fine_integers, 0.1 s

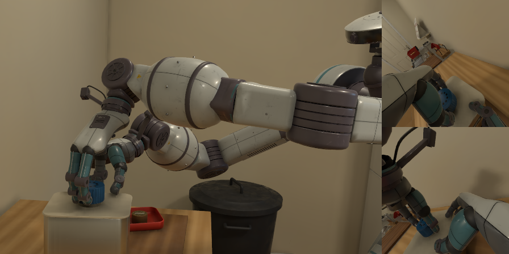R 888 -54 181, 29 81 -51, 94 -33 2, 45, tips 25 13 153, 23 103 155, 9 54 91. L 912 9 200, 0 -2 -100, -62 -78 2, 64, tips 22 -16 153, 30 -100 155, 5 -100 154. Camera 1111 974 528, -40 -90 -19, -92 39 6
88795,-5395,18074,-18990,-13538,-10926,4504,2501,1314,15327,2303,10279,15505,869,5438,9101,91211,917,20005,29468,-10284,178,6350,2167,-1566,15297,2990,-9954,15451,546,-9958,15433

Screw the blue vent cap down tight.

88880,-5339,17450,-19070,-13551,-10808,4763,2108,1162,15312,2180,10499,15492,871,5439,9115,91139,873,19804,30763,-6113,4,6357,2150,-1523,15294,2989,-9972,15453,551,-9888,15456
